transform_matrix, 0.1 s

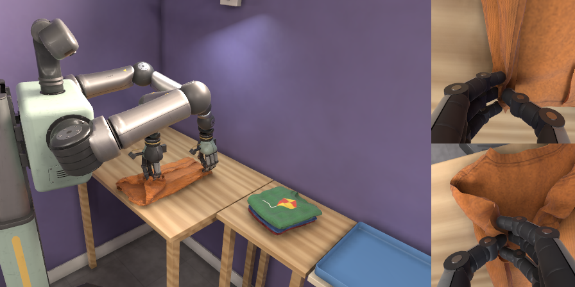R 377 40 79, 0 0 -100, -10 100 0, 0, tips 0 -4 143, 23 1 144, 0 12 148, -23 1 144. L 647 75 41, 8 2 -100, -21 98 0, 0, tips 0 7 143, 23 -6 146, 0 -11 147, -23 -7 146. Base. Camera -33 -1051 788, 49 76 -43, 86 -51 6
right matrix: -0.995 -0.098 0.003 0.377 -0.098 0.995 0.002 0.040 -0.003 0.001 -1.000 0.079; gripper: 0.000; thumb: 0.000 -0.004 0.143; index: 0.023 0.001 0.144; middle: 0.000 0.012 0.148; ring: -0.023 0.001 0.144
left matrix: -0.974 -0.212 0.080 0.647 -0.211 0.977 0.019 0.075 -0.083 0.001 -0.997 0.041; gripper: 0.000; thumb: 0.000 0.007 0.143; index: 0.023 -0.006 0.146; middle: 0.000 -0.011 0.147; ring: -0.023 -0.007 0.146
base: 0.000 0.000 0.000

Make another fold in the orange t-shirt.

right matrix: -0.998 -0.055 0.010 0.376 -0.055 0.998 0.006 0.050 -0.010 0.005 -1.000 0.073; thumb: 0.000 0.003 0.139; middle: 0.000 0.000 0.144
left matrix: -0.974 -0.212 0.081 0.646 -0.212 0.977 0.019 0.080 -0.083 0.001 -0.997 0.038; thumb: 0.000 0.005 0.142; index: 0.023 -0.007 0.146; middle: 0.000 -0.007 0.145
